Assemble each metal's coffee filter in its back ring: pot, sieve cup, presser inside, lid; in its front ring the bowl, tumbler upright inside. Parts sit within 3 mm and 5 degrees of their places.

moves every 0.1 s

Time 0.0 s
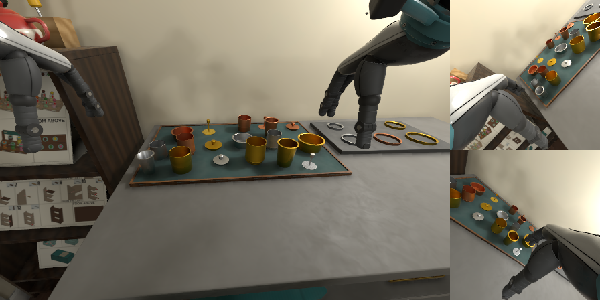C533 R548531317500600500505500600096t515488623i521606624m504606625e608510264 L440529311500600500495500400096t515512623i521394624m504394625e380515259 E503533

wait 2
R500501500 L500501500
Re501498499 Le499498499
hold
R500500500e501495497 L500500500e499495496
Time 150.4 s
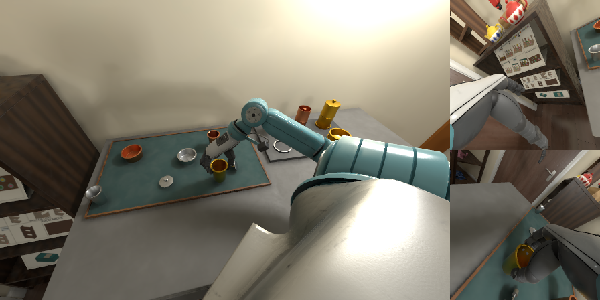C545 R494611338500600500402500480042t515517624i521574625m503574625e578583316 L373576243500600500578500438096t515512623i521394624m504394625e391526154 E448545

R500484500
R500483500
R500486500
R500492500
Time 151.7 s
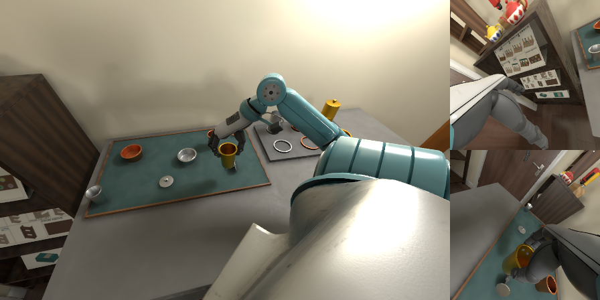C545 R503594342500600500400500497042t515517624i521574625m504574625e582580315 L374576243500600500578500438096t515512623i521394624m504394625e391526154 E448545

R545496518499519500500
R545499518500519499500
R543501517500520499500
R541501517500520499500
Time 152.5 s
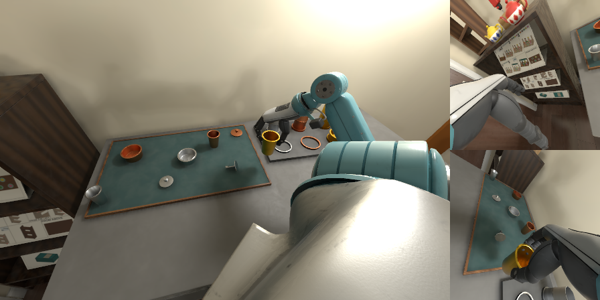C545 R538594356500600499414500550042t515517624i521574625m504574625e589587296 L374576243500600500578500438096t515512623i521394624m504394625e391526154 E448545

R537501515500519499500
R537500515500519499500
R537500515501519499500
R537500515501520500500
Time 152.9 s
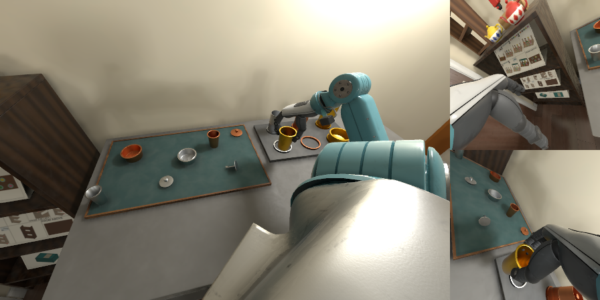C545 R554594362500600500431500572042t515517624i521574625m504574625e590587292 L373576243500600500578500438096t515512623i521394624m504394625e391526154 E448545

R537500515500520500500t500516497i500489498
R536500514500519499500
R536500515500519499500
R537500515500519499500
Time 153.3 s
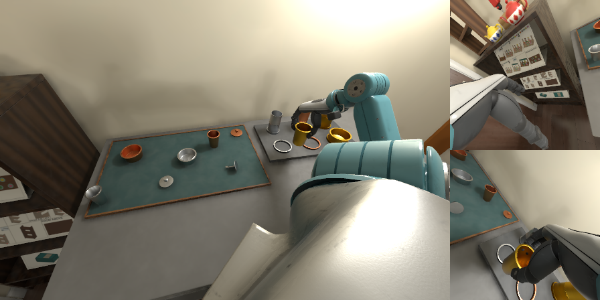C545 R569594368500600499454501589042t515517624i522574625m504574625e591587290 L373576243500600500578500438096t515512623i521394624m504394625e391526154 E448545

R538500515501519500500
R538501515501519500500
R539500516500520499500
R540500517500520499500
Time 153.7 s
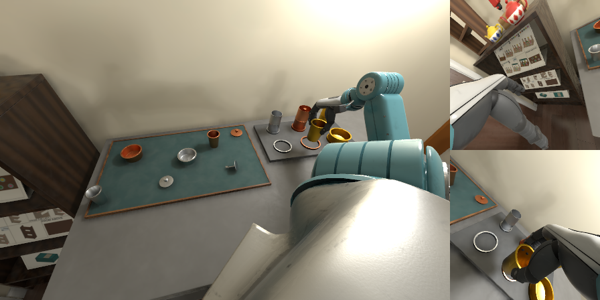C545 R585595374500600499480500598042t515517624i522574625m504574625e592585292 L373576243500600500578500438096t515512623i521394624m504394625e391526154 E448545

R541500517500519499500
R542500517500519499500
R544500518501520499500
R546501519501519499500
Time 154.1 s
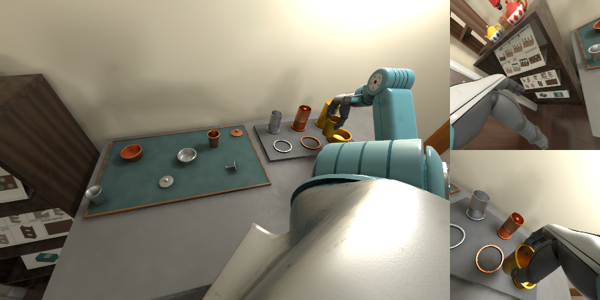C545 R603595381500600499508501600042t515517624i522574625m504574625e593582296 L373576243500600500578500438096t515512623i521394624m504394625e391526154 E448545

R547503519501518499500
R544507518500517499500
R529516512500512499500
R513524506501506499500
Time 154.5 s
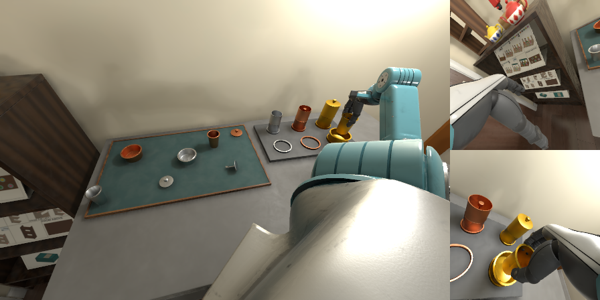C545 R620599388500600499530501595042t515517624i522574625m504574625e594577302 L373576243500600500578500438096t515512623i521394624m504394625e391526154 E448545

R503523501
R500516500
R499508500
R499504500
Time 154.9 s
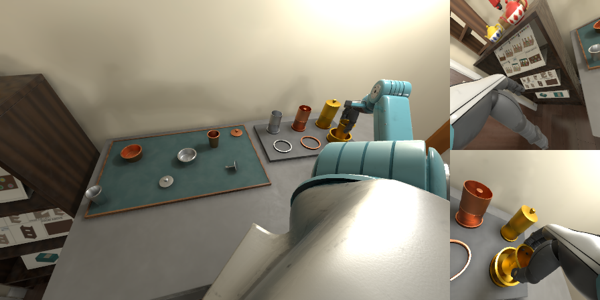C545 R621606388500600500532500595042t515517624i522574625m504574625e592580300 L373576243500600500578500438096t515512623i521394624m504394625e391526154 E448545

R500501500
hold
Rt502516498m500493498
hold
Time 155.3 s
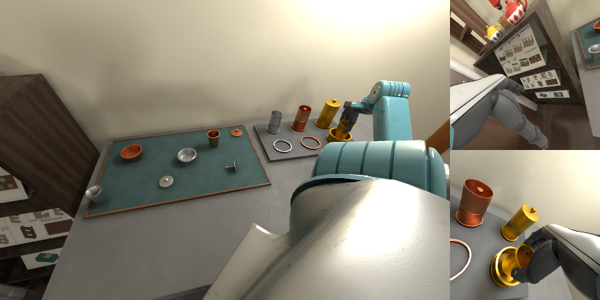C545 R621606388500600500532500595042t515517624i522574625m504574625e592580300 L373576243500600500578500438096t515512623i521394624m504394625e391526154 E448545

hold
R499500500
R499502500
R499504500
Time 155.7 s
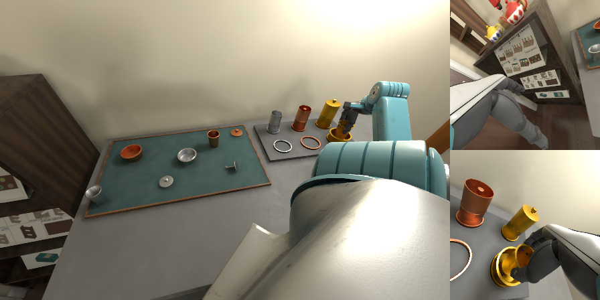C545 R620607388500600500532500595042t516517624i522574625m504574625e592581300 L373576243500600500578500438096t515512623i521394624m504394625e391526154 E448545

R500505500
R500505500
R500505500
hold
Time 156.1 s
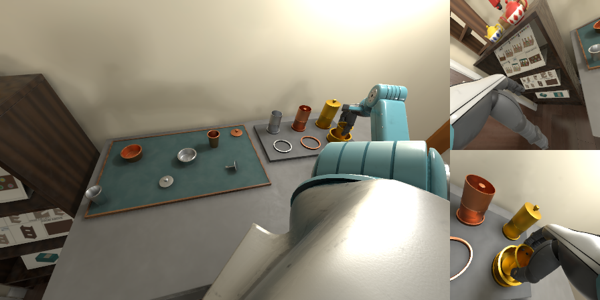C545 R620609388500600500532500595042t516517624i522574625m504574625e592581300 L373576243500600500578500438096t515512623i521394624m504394625e391526154 E448545

R500501500
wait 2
R500500500500498500500t500508499i499495499m500497499
R500500500500496500500t499500500i500499500m500500501
Rt500499500i500501500m500501500
